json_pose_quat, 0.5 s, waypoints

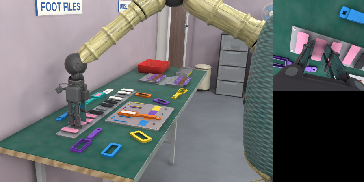R 819 106 37, 1 0 -100, 12 -99 0, 30. Camera 108 985 503, 43 -85 -29, -89 -46 3
{"arm": {"position": [0.819, 0.106, 0.037], "rotation": [0.001, -0.998, -0.059, -0.004], "gripper": 0.030}}

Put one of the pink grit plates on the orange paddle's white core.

{"arm": {"position": [0.786, 0.029, 0.079], "gripper": 0.026}}
